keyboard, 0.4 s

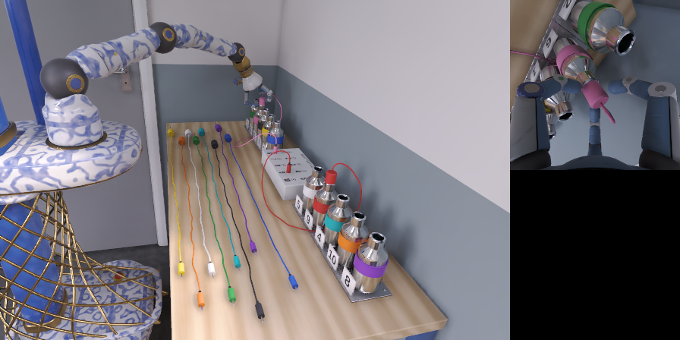R 59 407 1410, 49 84 22, 78 -54 33, 42, tips 0 -30 133, 25 15 133, -25 14 132. Base. Camera 559, 3 47 88, 100 -6 0

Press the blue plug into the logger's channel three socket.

> a18 r41 s34 k2 q2 j1 x11 thumb 0 6 0 index -4 -3 0 middle 4 -2 1
